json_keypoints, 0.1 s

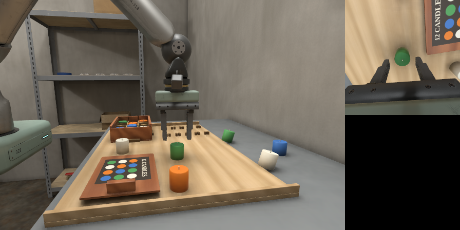R 563 -75 876, 0 0 -100, -100 9 0, 56. Base. Camera 472 -553 1013, 16 97 -16, 99 -17 -1
{"arm": {"points": [563.3, -75.1, 995.6, 601.2, -78.1, 875.7, 525.8, -71.5, 875.6]}, "base": [0.0, 0.0, 0.000]}

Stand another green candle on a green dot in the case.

{"arm": {"points": [563.5, -74.1, 996.0, 601.5, -77.1, 876.1, 526.1, -70.5, 875.9]}, "base": [0.0, 0.1, 0.000]}
